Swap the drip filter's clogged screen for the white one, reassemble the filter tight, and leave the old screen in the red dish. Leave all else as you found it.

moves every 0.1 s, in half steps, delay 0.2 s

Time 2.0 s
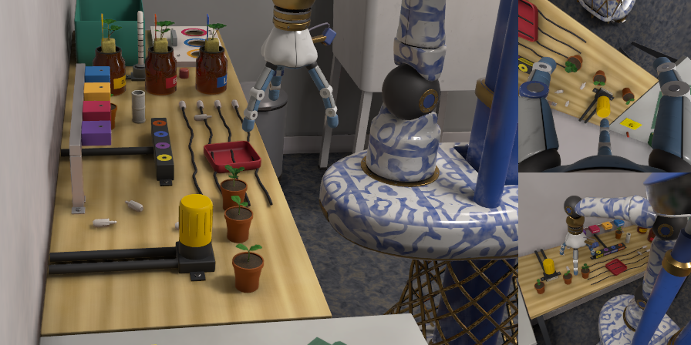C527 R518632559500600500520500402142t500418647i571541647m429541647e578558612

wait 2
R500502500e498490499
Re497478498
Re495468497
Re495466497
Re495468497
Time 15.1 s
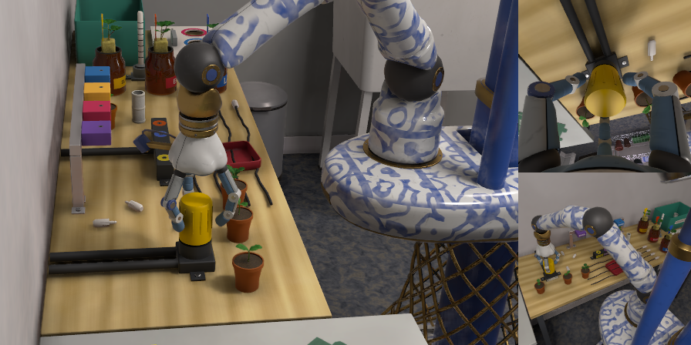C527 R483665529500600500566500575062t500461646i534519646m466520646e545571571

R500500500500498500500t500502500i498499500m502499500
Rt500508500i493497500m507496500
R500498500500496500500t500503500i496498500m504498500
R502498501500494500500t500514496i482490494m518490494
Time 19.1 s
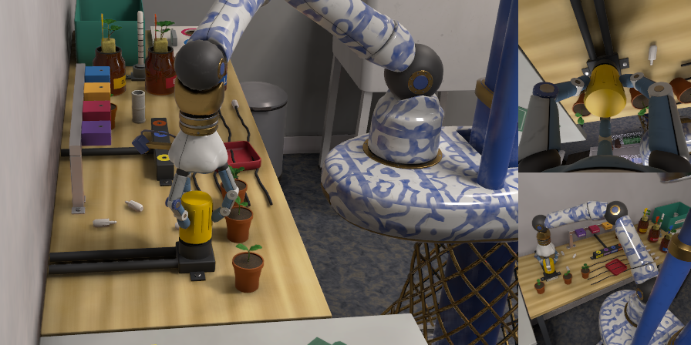C527 R483665530500600500556500583046t500469645i529515646m476515645e514583603

Rt500523490i469481483m528484484
R500498500500496500500t500508497i489493496m510494496
R500500500500492500500t500499500i500500501m500500501
R500500500500492500500t500499500i501500500m499501500
Rt500499500i501500500m499501500
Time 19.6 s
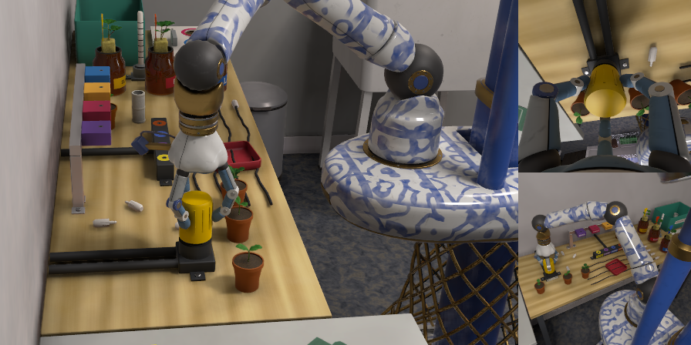C527 R483665530500600500554500584047t500468645i529516646m475515645e514584602

R500500500500506500500t500498500i501500500m499501500
R500500500500520500500t500497500i502501500m498502500
R502500501500556500500i502501500
R500500500500590500500t500499500
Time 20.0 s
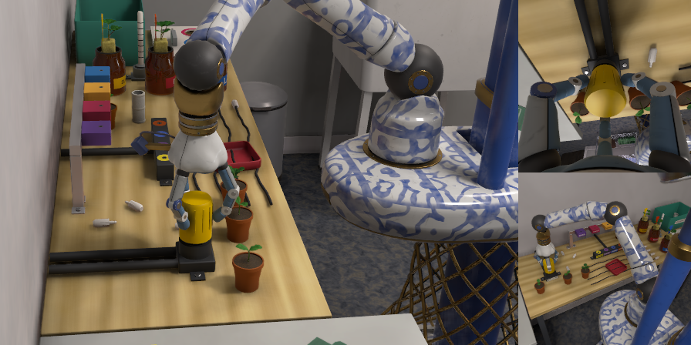C527 R483665530500600500555500584052t500465645i531517646m473517645e514584602

R500498500500606500500t500499500m497501500
R500500500500610500500t500499501i501501500m496501501
R500500500500610500500t500498501m496501501e516482489
R502498501500610500500m497501501
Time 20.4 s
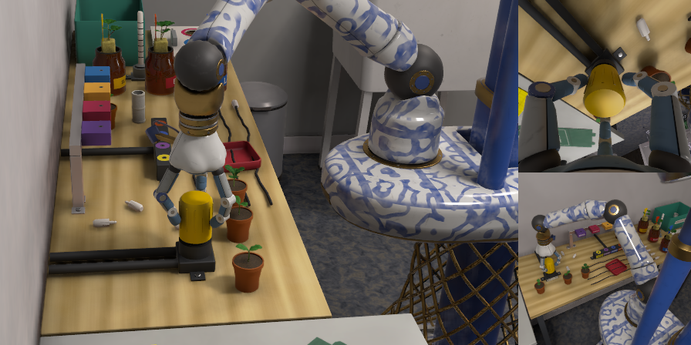C527 R483665530500600500594500535057t500463645i533518646m470518646e517580600

R500498500500610500500
R500500500500610500500t500499500
R500500500500610500500m499500500
R500498500498612499500
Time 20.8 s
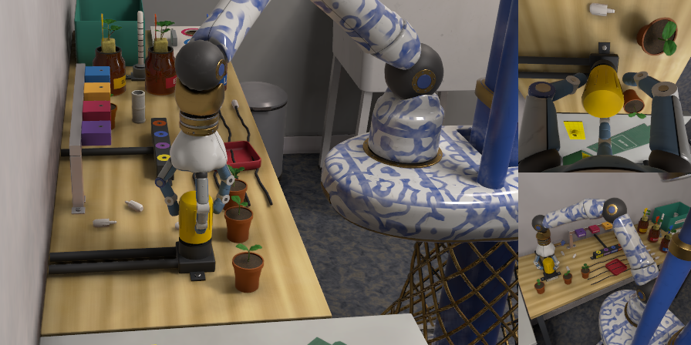C527 R483665530500600500591500458060t500462646i534519646m467519647e521576597

R500498500498610499500
R500500500501610498500
R500500500501610498500
R500498500500610500500
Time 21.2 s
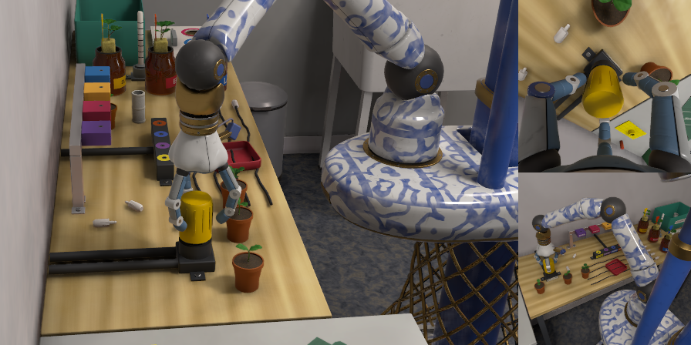C527 R483665530500600499533500406061t500461646i534519646m467519647e526573593

R499498502500610500500
R500500500500610500500
R500500500500610500500
R502498501500612500500
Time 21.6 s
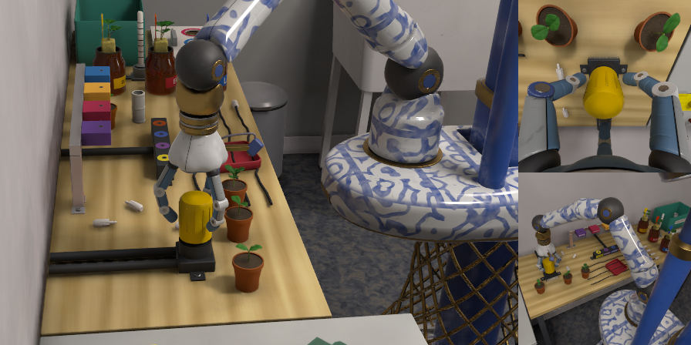C527 R483665530500600500455500410061t500461646i534519646m466519647e530571589

R500498500500610500500e513498487
R500500500500610500500
R500500500500610500500
R500500500500610500500
